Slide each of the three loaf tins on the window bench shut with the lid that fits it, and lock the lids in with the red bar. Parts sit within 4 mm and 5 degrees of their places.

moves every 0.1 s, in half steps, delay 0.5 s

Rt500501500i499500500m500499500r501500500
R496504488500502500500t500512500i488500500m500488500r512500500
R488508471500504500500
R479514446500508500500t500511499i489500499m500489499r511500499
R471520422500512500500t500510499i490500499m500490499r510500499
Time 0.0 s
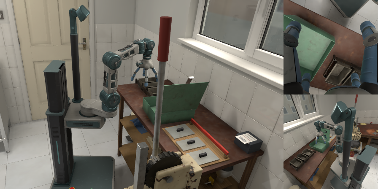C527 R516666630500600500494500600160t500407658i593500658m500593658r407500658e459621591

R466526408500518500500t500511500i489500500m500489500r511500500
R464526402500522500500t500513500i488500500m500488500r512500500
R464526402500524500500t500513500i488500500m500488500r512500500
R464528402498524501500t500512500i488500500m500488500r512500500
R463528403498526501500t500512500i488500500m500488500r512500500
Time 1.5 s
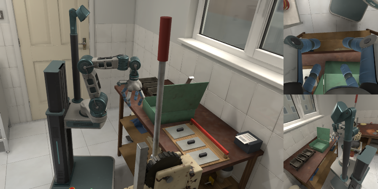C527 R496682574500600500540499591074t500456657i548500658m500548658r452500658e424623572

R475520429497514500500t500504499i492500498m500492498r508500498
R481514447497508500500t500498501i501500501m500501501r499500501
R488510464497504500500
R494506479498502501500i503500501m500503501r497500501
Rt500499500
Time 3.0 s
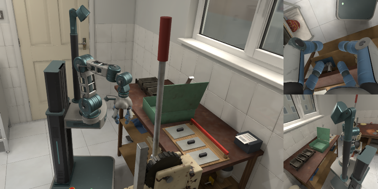C527 R482693536500600500565500576054t500463658i536500658m500536658r464500658e420622572

Re500478500
hold
hold
hold
hold
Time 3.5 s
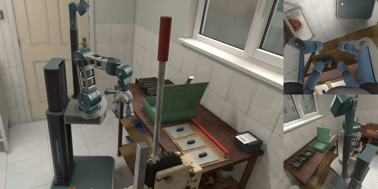C527 R482683535500600500565500576054t500463658i536500658m500536658r464500658e420613572

hold
B498500496
B494500487
B487500473
B481501459
R496498498 B476501447
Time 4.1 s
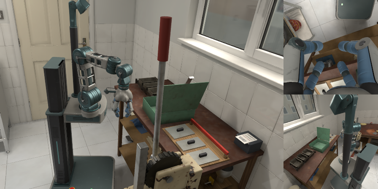C527 R482681536500600500565500576054t500463658i536500658m500536658r464500658e420610572

B472502439
R499500498 B468502433
B465502428
B464502426
B465503425
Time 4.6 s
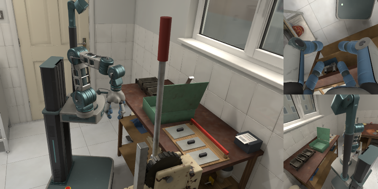C527 R468681529500600500572500569054t500463658i536500658m500536658r464500658e412610570

B466502428
B468502436
B472502443
B477501451
B482501464
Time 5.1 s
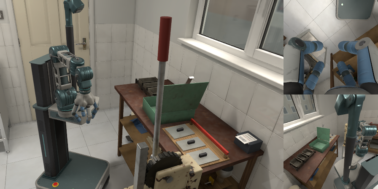C527 R427681516500600500588500548054t500463658i536500658m500536658r464500658e385610571

R503500500 B488501476
B495500488
R504500499 B503500492
B512500483
B523500467
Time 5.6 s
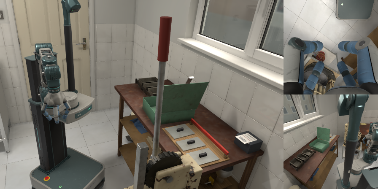C527 R394681513500600500596500528054t500463658i536500658m500536658r464500658e361610577

B532499451
R502502499 B539498439
R497500500 B544497431
B548497428
R499500498500502500500 B550497427
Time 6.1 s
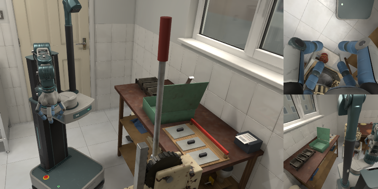C527 R386681512500600500598500521054t500463658i536500658m500536658r464500658e358610578

B548497429
R500500500 B544497434
B539498443
B532498455
B522499468
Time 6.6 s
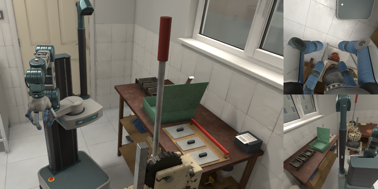C527 R379681495500600500600500497054t500463658i536500658m500536658r464500658e367610568

B512499484
R501498502 B504500498
R503500500 B502500507
R502500499500498500500 B503500515
R502500499 B506500522
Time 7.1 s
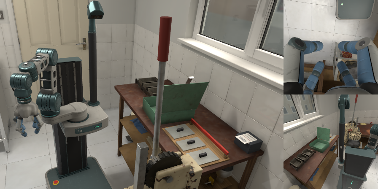C527 R369681482500600500597500475054t500463658i536500658m500536658r464500658e373610555

B508500529
B510500536
B512500543
R502500499 B514500549
B515500554
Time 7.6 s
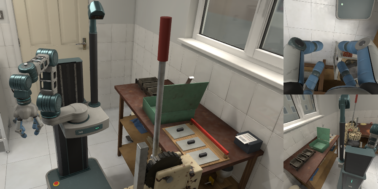C527 R370681480500600500597500476054t500463658i536500658m500536658r464500658e375610551

B517501559
R501500502 B519501565
B520501569
B521501573
B522501578
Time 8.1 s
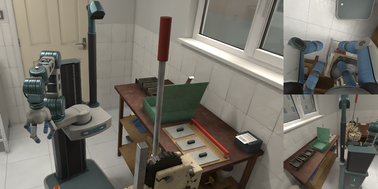C527 R389681472500600500600500490054t500463658i536500658m500536658r464500658e382610543

R502500499 B523502581
B523502584
B524502584
B525502584
B525502585
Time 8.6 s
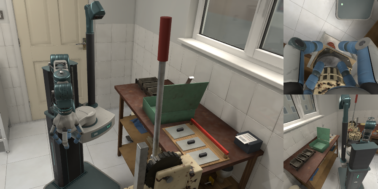C527 R425681464500600500598500517054t500463658i536500658m500536658r464500658e398610532

B524502585
B524502584
B524502582
B523502580
B522502576
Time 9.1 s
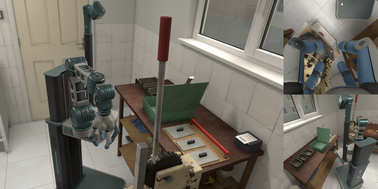C527 R469681468500600500588500547054t500463658i536500658m500536658r464500658e421610524

B521502572
B520502568
B519502564
B517502559
B516501553
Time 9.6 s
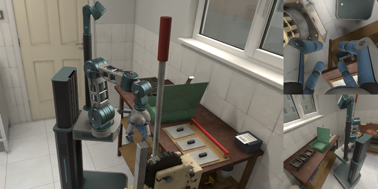C527 R505681483500600500572500570054t500463658i536500658m500536658r464500658e446610524

B514501547
B512501541
B510501536
B508501529
R499500498 B506501522
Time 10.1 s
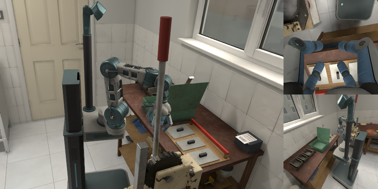C527 R535681507500600500550500587054t500463658i536500658m500536658r464500658e465610529

B504501514
B502501507
R499500498
hold
hold
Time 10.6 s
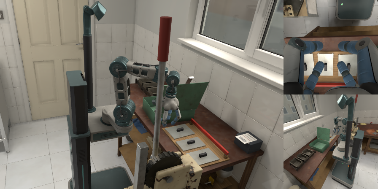C527 R547681521500600500537500593054t500463658i536500658m500536658r464500658e476610534

hold
R512510513501500502500 B500500500
R526520528504500502500
R546534548507498502500
R557544560510498503500
R565550567511498504500
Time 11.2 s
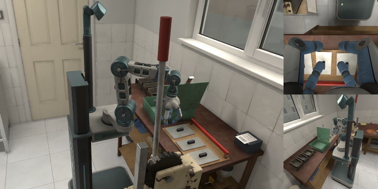C527 R548681523500600500536500593054t500463658i536500658m500536658r464500658e478610536

R567552570514500505500
R567552570514500505500
R565554571512498503500
R561554569510498503500
R557554567507500500500
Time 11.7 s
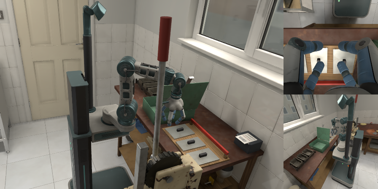C527 R556687532497600504535497594054t500463658i536500658m500536658r464500658e487609536

R547550557504500499500
R535544547
R522532533
R511522522
R504512509
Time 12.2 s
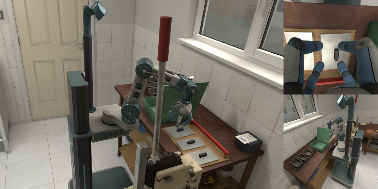C527 R571700548493599513534490593054t500463658i536500658m500536658r464500658e511611540

hold
hold
hold
R500514503t500505500i495500500m500495500r505500500
R499530506
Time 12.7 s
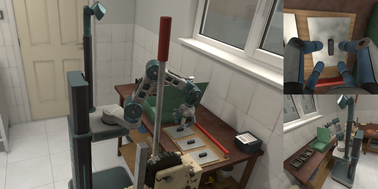C527 R581711561492598516534488593054t500463658i536500658m500536658r464500658e523614544

R496542508t500505500i495500500m500495500r505500500
R496544508t500505500i495500500m500495500r505500500
R496536505t500505500i495500500m500495500r505500500
R498524504t500505500i495500500m500495500r505500500
R498512501t500505500i495500500m500495500r505500500
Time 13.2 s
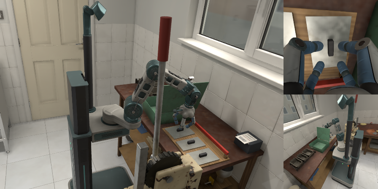C527 R581714562492598516534488593050t500466658i534500658m500535658r465500658e524614544

Rt500505500i495500500m500495500r505500500
Rt500505500i495500500m500495500r505500500
Rt500506500i495500500m500495500r505500500
Rt500501500i499500500m500499500r501500500
Rt500506497i491500496m500491496r508500496
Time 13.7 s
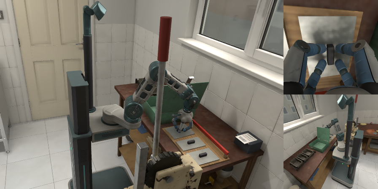C527 R581723563492598516534488593036t500473658i528500658m500528658r472500658e528616545

Rt500511494i483500491m500483491r516500492
Rt500514492i478500488m500478488r521500489
hold
Rt500512494m500480490
hold
R500488500
R501466494
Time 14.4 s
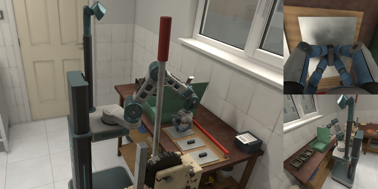C527 R580723563492598516534488593024t500479657i522500657m500522657r479500657e528616545

R498438484499500498500
R491414472496500498500
R483400458496500498500
R479398448493500498500
R477402442490502497500e438488481
R477404442489502496500
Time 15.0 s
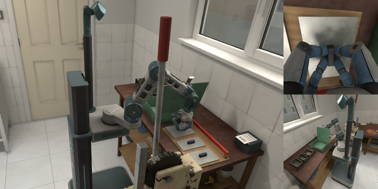C527 R581721563493598516534488593023t500480656i521500657m500521657r479500657e527616545

R474404442489500496500
R475402446490500497500
R477416460492500499500
R485444476494500499500
R490466490
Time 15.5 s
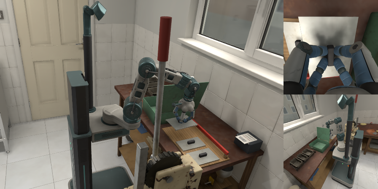C527 R577696552496599511534491594022t500480656i521500657m500521657r479500657e511611541

R492476493497500500500
R492476493
R491474494
R494474492497500500500
R498476491496500501500e493498508
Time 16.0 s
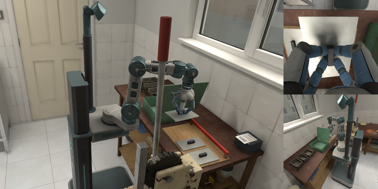C527 R571675540499600503535497594022t500480656i521500657m500521657r479500657e500609540

R492472493497500500500e488498514
R476444498499500496500e474500512
R464410495500500490500
R459398498500500480500
R461404504497500470500
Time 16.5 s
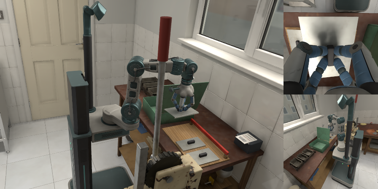C527 R569668538500600501535499594022t500480656i521500657m500521657r479500657e498609540

R461412514498500464500
R461416521500502463500
R459418533502502466500
R455418546504500472500
R449428565507498482500
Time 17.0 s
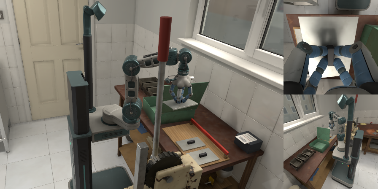C527 R563651537508600500535497594022t500480656i521500657m500521657r479500657e490609542

R448444581510498493500
R453470595513498500500
R458492604515496504500
R462512606516496505500
R464524606516496508500
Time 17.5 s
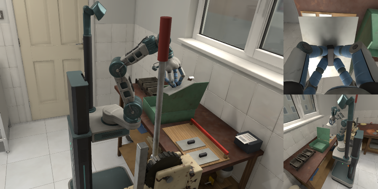C527 R553629544538592500533486593022t500480656i521500657m500521657r479500657e472614544

R468536604517496512500
R470542604515496516500
R474548602510498520500
R474552602504498525500
R474556602498498527500
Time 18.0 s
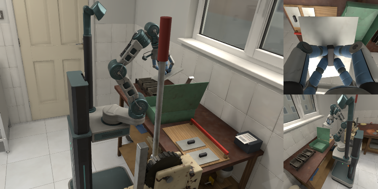C527 R542622565541591509531477592022t500480656i521500656m500521657r479500657e471619548

R474558599493498528500
R474560596488498527500
R473564595482498526500
R473568595480500523500
R472572593482500519500
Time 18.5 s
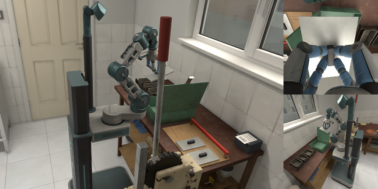C527 R533633594527594520533472590022t500480656i521500656m500521657r479500657e473623552

R471574589487500512500
R472576583492500506500
R471580579
R471582579e497490547
R472586576501500502500e499488548
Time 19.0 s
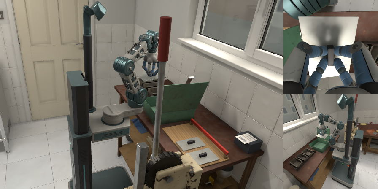C527 R525649619506600507537491592022t500480656i521500656m500521657r479500657e481618564

R471588574e504486549
R471588572507502502500
R473586570511502504500
R474586569515500506500
R479586568516500505500
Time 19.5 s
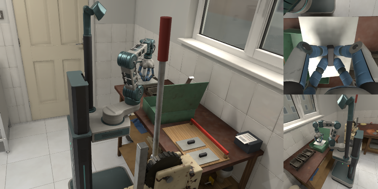C527 R518669640500600500538500593022t500480656i521500656m500521657r479500657e484613577

R487578560514500505500
R500564550508500504500
R511546534505500504500
R518532521t500511495m501480489
R514516509
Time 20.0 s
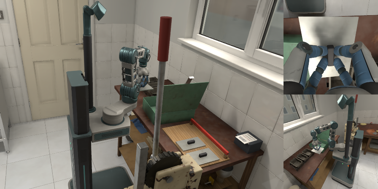C527 R511692659498600505538496592022t500480656i521500656m500521657r479500657e486610591

R507506502502500499500m501480490
Rm501481490
hold
hold
R501498502
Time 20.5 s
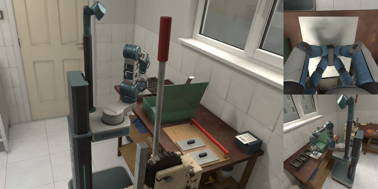C527 R511706671494599512539491592022t500480656i521500656m500521657r479500657e491609604

R504498502497500500500
R505498504496500498500
R506500505
R507500502
R508498501
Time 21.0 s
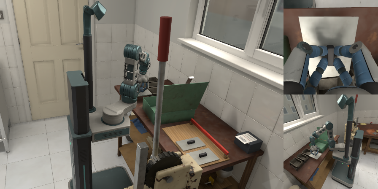C527 R511707672495599512538490592022t500479656i521500656m500521656r479500657e491609604

R508498501
R507498502
R508500504
R510500503m501481490r519500490
R511500504m501481490
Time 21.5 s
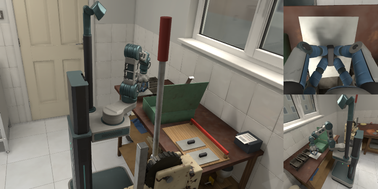C527 R513707672496599511538492592022t500479656i521500656m500521656r479500657e492609606

R511498504m501481490
R510498503m501481490
Rm501481490
Rm501481490
Rm501481490
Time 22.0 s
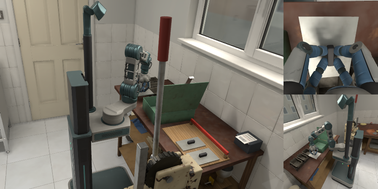C527 R515707673496599511538492592022t500479656i521500656m500521656r479500657e493609607

Rm501481490
R501498502m501481490
R512498506m501481490
R528500511m501481490
R550500520m501481490
R569500526m501481490
R584500532m501481490
R592500536m501481490
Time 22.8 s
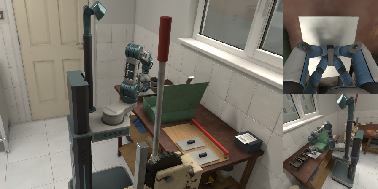C527 R517707674496599511538492592022t500479656i521500656m500521656r479500657e494609608

R588498534m501481490
R577498530m501481490
R562498526m501481490
R551500522m501481490
R536500515m501481490
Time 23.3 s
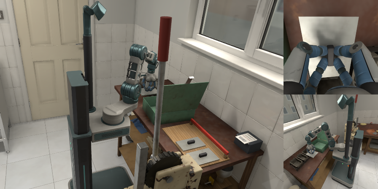C527 R528707679496599510538492592022t500479656i521500656m500521656r479500657e502612616

R524498509m501481490
R514498505m501481490
Rm501481490
Ri481499490m501481490
Ri481499490m501481490
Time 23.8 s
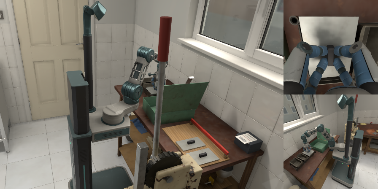C527 R550707687495599510538492592022t500479656i521500656m500521656r479500657e514618625

Ri481499490m501481490
Rt500506498i489500495m501489495r511500495
R500500500t500501500i499500500m500499500r501500500
R500502500t500498500i502500500m500502500r498500500
Rt500496500i504500500m500504500r496500500
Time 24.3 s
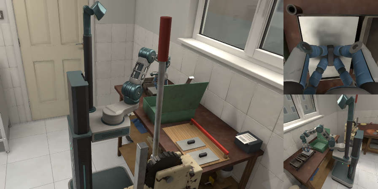C527 R553707689496599511538492592022t500479656i521500656m500521656r479500657e516619626

R498490497t500490500i509500500m500509500r491500500
R491470494t500485500i515500500m500515500r485500500
R487446480t500488500i512500500
R487426455496500498500t500494500i507500500m500507500r493500500
R493418430493500498500
R497422415488500497500
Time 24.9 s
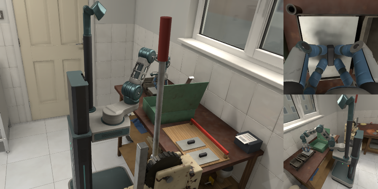C527 R553707689496599511538492592029t500476657i524500657m500524657r476500657e516619626

R500430410488500497500
R501432407488500497500
R501432404489500498500
R503432403
R504432405
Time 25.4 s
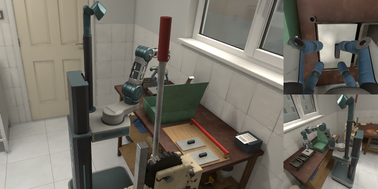C527 R551691678498600508538493592055t500463657i537500657m500537657r463500657e511614618

R503432403
R503432403497500500500
R504434405
R506432404500500500500
R504432402503500498500
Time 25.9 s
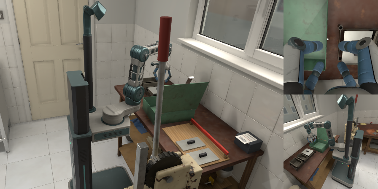C527 R551673654500600501538499592055t500463657i537500657m500537657r463500657e503610602

R503434400507500492500
R502438399507500490500
R505438399508500487500
R506440398508500487500
R506442398506500485500
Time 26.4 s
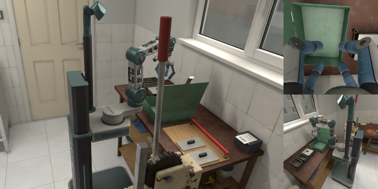C527 R552656629501600502538498592055t500463657i537500657m500537657r463500657e496609587

R507446395504500485500
R508450394499502486500
R512456392496502488500
R516468391496502491500
R521482387492502493500
